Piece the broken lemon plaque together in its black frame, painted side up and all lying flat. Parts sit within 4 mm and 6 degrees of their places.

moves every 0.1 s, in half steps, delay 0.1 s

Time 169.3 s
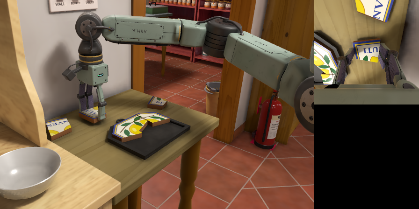C524 R458590448500600500428500569064e547535456

R565472487500448500500
R587486483500432500500
R601494478499420498500
R607500476499416498500
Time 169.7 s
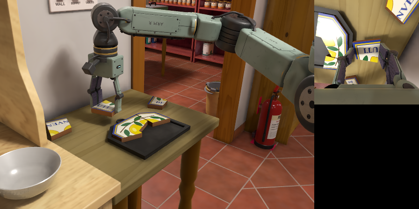C524 R470584445499600501409499541064e559532460

R607500476498414497500e590522521
R609504477498412497500
R608506478499414498500
R599508480500420497500
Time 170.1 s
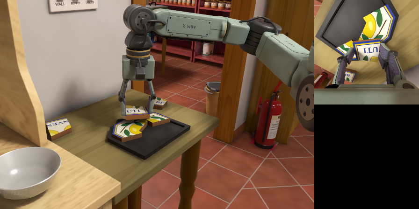C524 R493585440499600500402499479064e579536464

R586508482500430497500e576502499
R564508486499448498500e562482494
R543506491499466498500e544488495
R522504496499484498500e520498497
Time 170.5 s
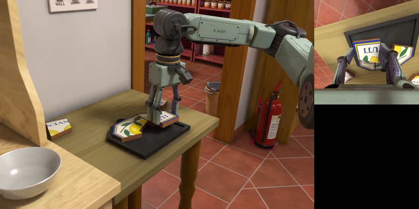C524 R511586436499600501424500434064e596537464

hold
hold
hold
R499504498
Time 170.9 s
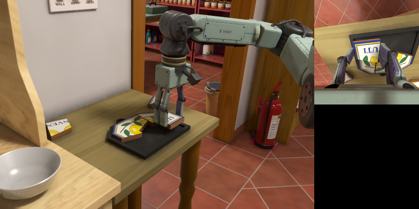C524 R514587436500600500429500429064e599537464

R499508498500498500500
R502512499
R502514499
R500516500
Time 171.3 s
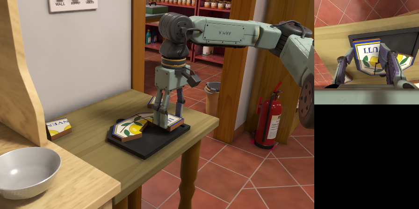C524 R514588435500600500430500429064e599537464

R501514502
R504510502
R504508502
hold
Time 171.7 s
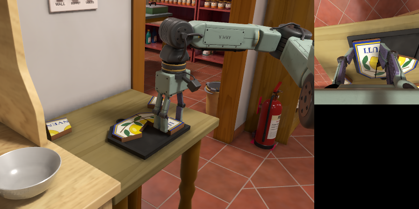C524 R514591435500600500430500429064e599539464

hold
R500500500500500500510
R500500500500500500508
hold
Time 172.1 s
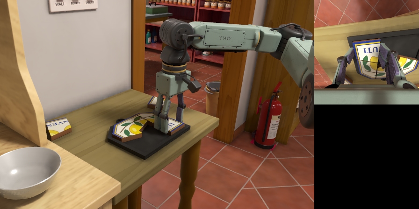C524 R514592436500600500430500429066e600539464

hold
hold
R500494500
R500486503
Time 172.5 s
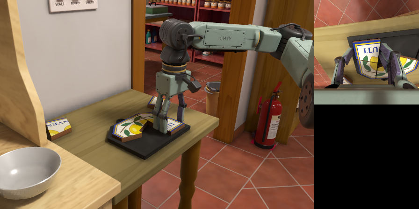C524 R514592436500600500430500429072e600539464

R499478508500504500500
R496474518500512500495
R492478540500528500500
R487484564500544500500
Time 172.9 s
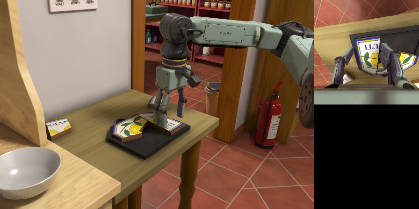C524 R514588437500600500427500431072e600537464

R483492585500556500500
R478498595500564500500
R477502601500568500500
R478506603503570500500
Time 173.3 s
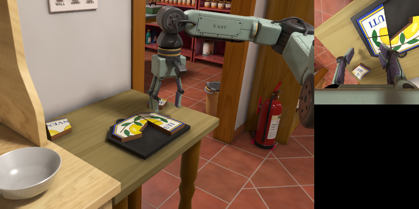C524 R511585454500600499407500464067e600535463

R481508596503564500500
R483508582501556502500
R484506563501542502500
R490504540503528500500
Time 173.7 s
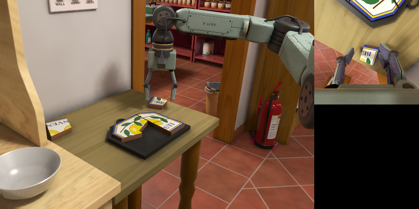C524 R507587474500600499401500511067e596534464

R495502516
R499502506500504500500
R500502500500500500500
R500500500
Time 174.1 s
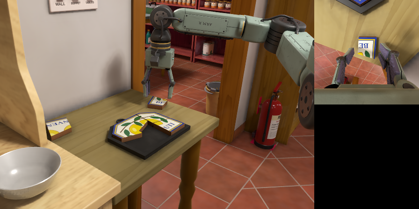C524 R505587480500600500403500523067e594534464

R500500500
R500508500
R500518500
R500522500
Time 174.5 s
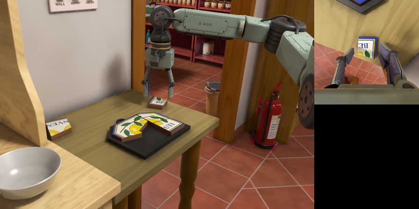C524 R505588480500600500403500523067e594534464

R500522500
R500518500
R500512500500500500460
R500506500500500500460
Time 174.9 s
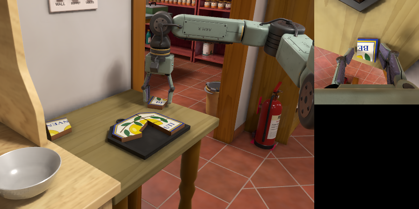C524 R505592480500600500403500523067e594536464

R500502500500500500460
R500500500500500500460
R500500500500500500460
R500500500500500500490
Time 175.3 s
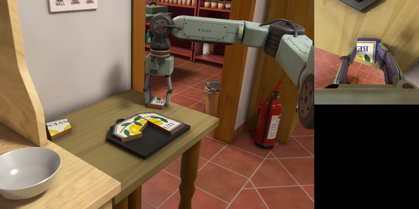C524 R505593480500600500403500523055e594537464

R500498500500500500490
R500492500500500500490
R499482498
R499470491500496500500
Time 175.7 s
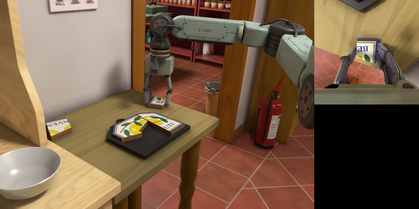C524 R505593480500600500403500523055e594537464

R496464478500488500500
R493464450500476500500
R488472422500462500500
R484484397500450500500
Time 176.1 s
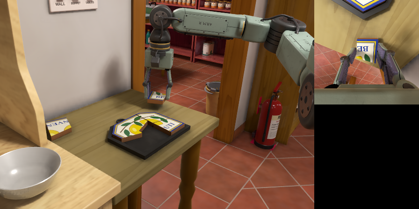C524 R505586475500600500401500515055e594533464

R484494383499444498500
R482500374499440498500
R480500371497436500500
R482502374498438501500
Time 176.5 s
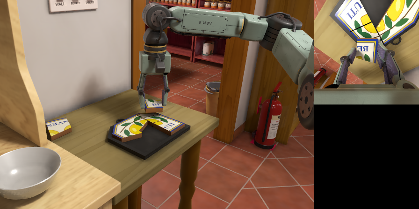C524 R501584450500600501403500475055e589532464

R482506377498440501500
R482508384499444498500
R483508396499448498500
R489506424498462501500
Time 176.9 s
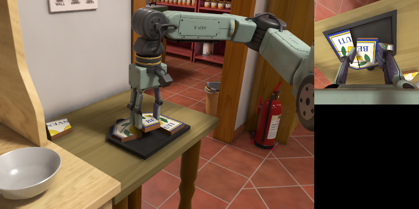C524 R496585424500600501424501435055e577533464

R495504452498476501500
R496502478
R497502492
hold
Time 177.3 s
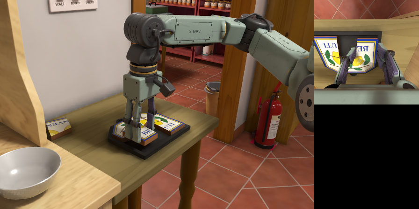C524 R495586413500600501438500421055e570533463

hold
R501502502
R503508500500498500500
R502512499
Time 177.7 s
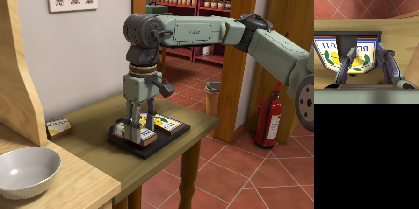C524 R495587413500600500438500421055e570533463

R500514500500500500500
R500514500
R500514500
R497510500
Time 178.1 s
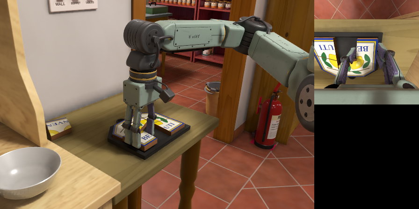C524 R495590413500600500439500421055e570535463

R497506500
R497504500
hold
hold
R500502500500500500510
